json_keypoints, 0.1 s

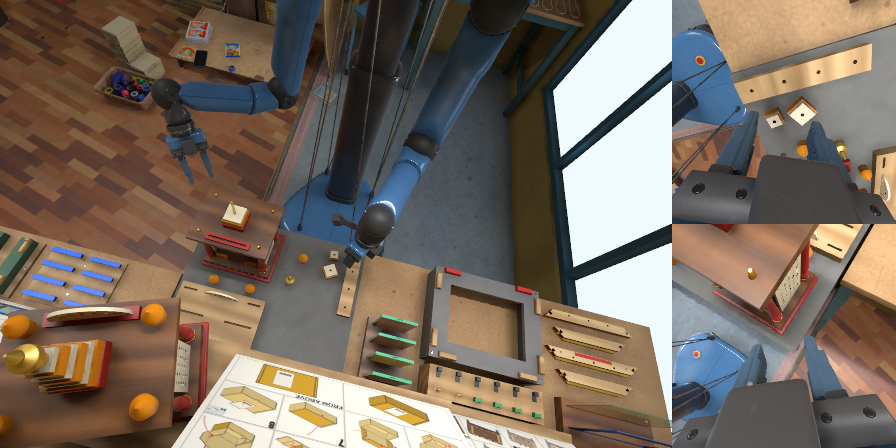R 408 -403 986, 44 37 -82, 64 -77 0, 44. L 500 78 927, 1 -6 -100, 89 -45 3, 56. Base. Camera 887 -8 1822, -47 1 -89, -22 97 13
{"right": {"points": [355.1, -447.3, 1084.3, 387.2, -378.6, 986.0, 428.1, -427.5, 985.8]}, "left": {"points": [498.8, 85.2, 1046.4, 533.5, 60.8, 927.9, 465.8, 94.7, 925.3]}, "base": [0.0, 0.0, 0.000]}

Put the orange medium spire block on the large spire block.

{"right": {"points": [355.0, -447.4, 1084.3, 387.1, -378.6, 986.0, 428.1, -427.6, 985.8]}, "left": {"points": [498.9, 62.8, 1030.6, 533.2, 39.8, 911.7, 471.2, 83.3, 909.5]}}
